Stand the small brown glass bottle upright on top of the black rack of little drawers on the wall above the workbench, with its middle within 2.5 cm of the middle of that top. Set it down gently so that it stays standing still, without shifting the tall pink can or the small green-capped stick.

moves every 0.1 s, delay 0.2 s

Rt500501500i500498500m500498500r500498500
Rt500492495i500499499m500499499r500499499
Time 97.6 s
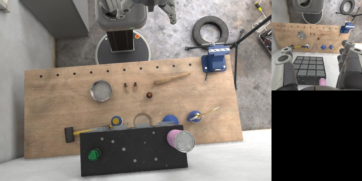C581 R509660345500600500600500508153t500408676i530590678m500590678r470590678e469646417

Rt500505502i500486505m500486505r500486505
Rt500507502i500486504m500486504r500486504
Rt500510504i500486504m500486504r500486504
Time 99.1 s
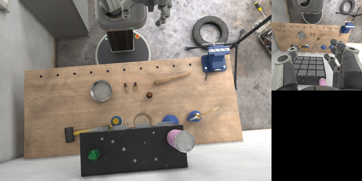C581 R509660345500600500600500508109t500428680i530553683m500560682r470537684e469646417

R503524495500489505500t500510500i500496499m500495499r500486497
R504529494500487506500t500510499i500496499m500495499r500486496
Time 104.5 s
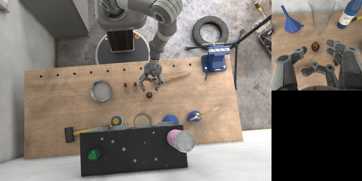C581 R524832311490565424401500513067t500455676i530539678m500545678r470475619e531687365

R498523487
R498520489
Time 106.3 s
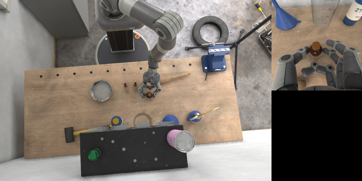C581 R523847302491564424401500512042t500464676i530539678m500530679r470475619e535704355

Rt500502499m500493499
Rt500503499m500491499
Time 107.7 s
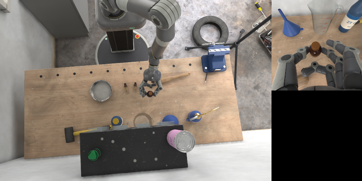C581 R523830302491564424401500512036t500465676i530539678m500523679r470475619e529689361

hold
hold
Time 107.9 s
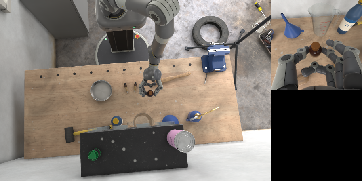C581 R523827302491564424401500512036t500465676i530539678m500523679r470475619e527685364

hold
R500490497500499500500
R500477493500497500500
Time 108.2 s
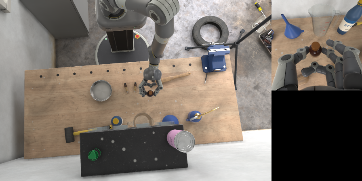C581 R523827302491564424401500512036t500465676i530539678m500523679r470475619e527684364

R498464490501495500500
R496455489501494500500
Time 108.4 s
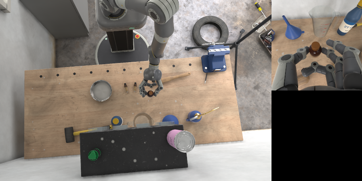C581 R523825302491564424401500512036t500465676i530539678m500523679r470475619e526683365

R496451489500493500500
R495451489500493500500
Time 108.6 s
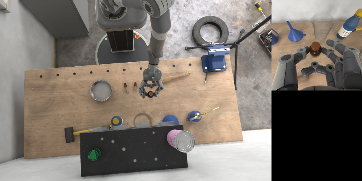C581 R523815299495564424400500507035t500465676i530539678m500523679r470475619e520676368

R494451489500493500500
R493451490500493500500
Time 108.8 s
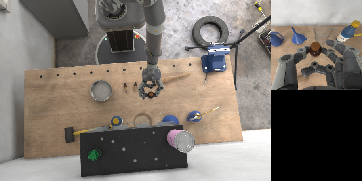C581 R522804296499564424400500501035t500465676i530539678m500523679r470475619e512667373

R492451491500493500500
R491451492500492500500
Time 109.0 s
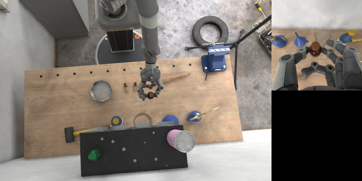C581 R521796295502564424400500497035t500465676i530539678m500523679r470475619e502659380

R490451492500491500500
R489451491500491500500
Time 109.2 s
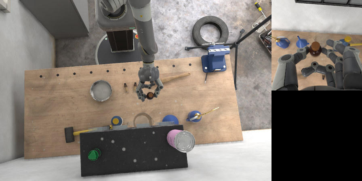C581 R519782292507565424400500490035t500465676i530539678m500523679r470475619e493654387

R489451491500491500500
R489451492500490500500
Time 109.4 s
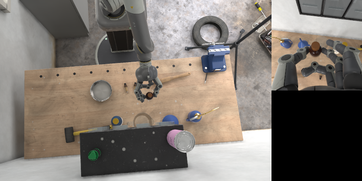C581 R517771291513565425401500483035t500465676i530539678m500523679r470475619e484650395

R489454492500491499500
R490457492500493499500
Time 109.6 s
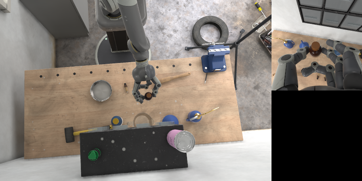C581 R514761289518565426403499476035t500465676i530539678m500523679r470475619e476647403

R490459492500494500500
R490461493500496500500
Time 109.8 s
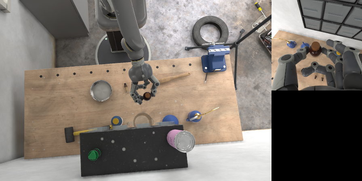C581 R513753288522565427404500471035t500465676i530539678m500523679r470475619e470647410

R490461493500497500500
R490458492500496500500
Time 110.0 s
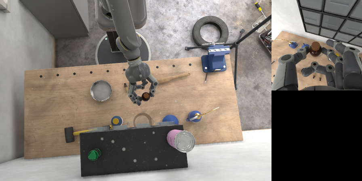C581 R510742285526564428406500465035t500465676i530539678m500523679r470475619e467646415

R488454490500496500500
R487452489500497500500
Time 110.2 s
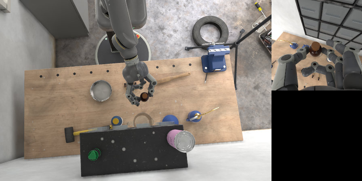C581 R508733284528564429407500463035t500465676i530539678m500523679r470475619e466647419

R486453489500498500500
R486453487500498500500
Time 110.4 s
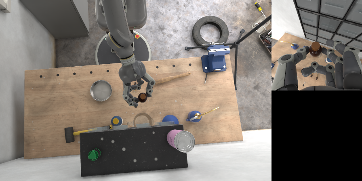C581 R506725282530564430408500461035t500465676i530539678m500523679r470475619e465647422

R486454485500498500500
R486455483
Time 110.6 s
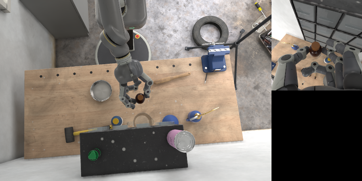C581 R502712279531565430409500459035t500465676i530539678m500523679r470475619e465647423

R487455481
R487457478499501500500
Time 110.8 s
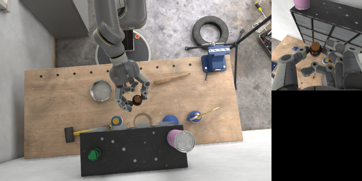C581 R499702276532565431409500458035t500465676i530539678m500523679r470475619e465647422

R488460473499502500500
R489465467500504500500
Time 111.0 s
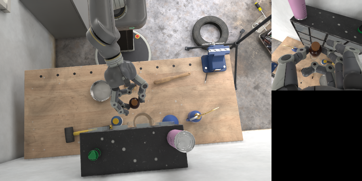C581 R496691272532565431409500458035t500465676i530539678m500523679r470475619e466647419

R492472461500505499500
R496483457499505499500
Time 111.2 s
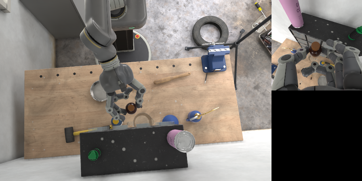C581 R493683265531565430409499459035t500465676i530539678m500523679r470475619e467646414

R499493458499506500500
R502500464499506500500
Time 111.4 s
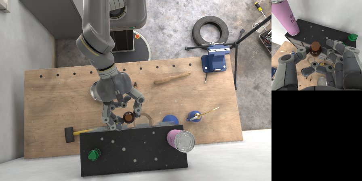C581 R492678259529565430407500462035t500465676i530539678m500523679r470475619e470647405

R504504472498505500500
R503505481498504500500
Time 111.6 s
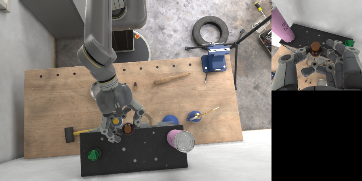C581 R491677249526565429406500466035t500465676i530539678m500523679r470475619e472648396

R502503489
R501501495
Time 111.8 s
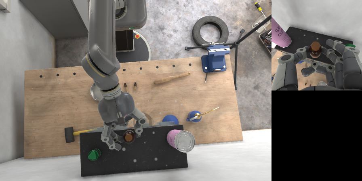C581 R492678242523565428405500470035t500465676i530539678m500523679r470475619e474650390

R500500499
hold
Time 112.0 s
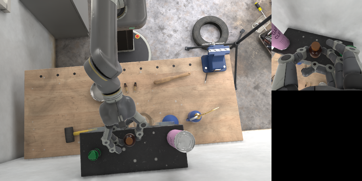C581 R492679239522565427404500471035t500465676i530539678m500523679r470475619e475651388

hold
R502501494
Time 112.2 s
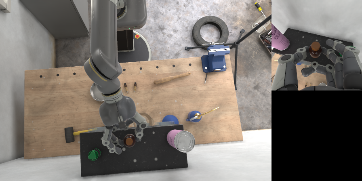C581 R492679239522564427404500471035t500465676i530539678m500523679r470475619e475651387

R504503487
R505505483
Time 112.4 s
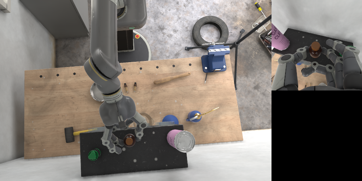C581 R493679239522564426404500471035t500465676i530539678m500523679r470475619e475651388

R505505483
R504506486
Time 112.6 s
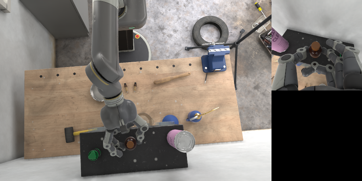C581 R494680236522564427404500471035t500465676i530539678m500523679r470475619e475652385

R503507488
R502509492
